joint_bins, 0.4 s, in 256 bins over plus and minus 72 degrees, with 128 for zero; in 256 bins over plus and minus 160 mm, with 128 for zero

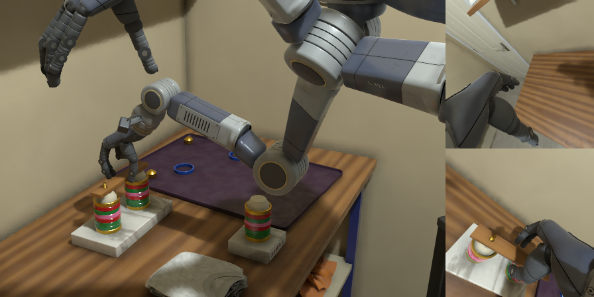R joints 45 25 -1 83 1 -70 0, 452 -555 143, 1 0 -100, 72 -70 1, 42, tips 15 19 124, 24 75 125, 7 75 125, -10 41 61, -21 39 56. L joints -65 95 44 75 -77 -98 -5, 513 -39 538, 0 0 -100, -100 0 0, 96, tips 15 12 123, 21 -106 124, 4 -106 125, -13 -107 122, -28 -104 102. Torso joints 740. Base. Camera 571 643 721, -27 -88 -40, -95 30 -1

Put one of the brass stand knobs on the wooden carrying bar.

132 134 132 132 129 121 129 157 128 121 128 128 135 128 128 135 128 128 128 130 128 128 129 128 128 128 128 128 128 128 255 128 128 128 128 128 128 128 128 128 128 128 128 128 128 128 128 128 128 128
